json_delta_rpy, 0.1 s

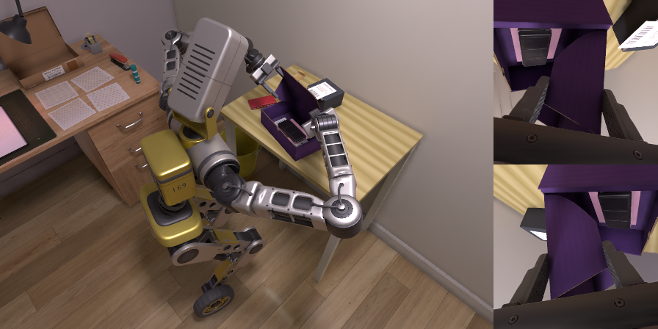R 455 -68 161, 43 66 -62, -88 16 -44, 64. L 452 145 160, 44 -65 -62, 88 18 44, 64. Base. Camera -158 -681 940, 30 56 -77, 87 -49 -1

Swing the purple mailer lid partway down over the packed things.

{"right": {"position": {"x": -5.3, "y": 0.0, "z": -5.6}, "rotation": {"roll": 0.4, "pitch": -3.3, "yaw": 1.2}, "grip": 0.49}, "left": {"position": {"x": -5.4, "y": 0.9, "z": -5.6}, "rotation": {"roll": 0.0, "pitch": -3.4, "yaw": -1.6}, "grip": 0.49}}
